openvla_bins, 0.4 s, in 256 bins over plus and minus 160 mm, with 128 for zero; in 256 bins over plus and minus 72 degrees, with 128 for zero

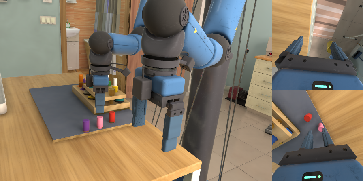R -129 57 801, -7 94 33, 20 34 -92, 34. L 33 82 459, -7 94 32, 53 31 -79, 94. Base. Camera 409, 7 -94 -32

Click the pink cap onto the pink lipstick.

131 137 124 128 128 128 93 128 128 128 128 128 128 255 128 128 128
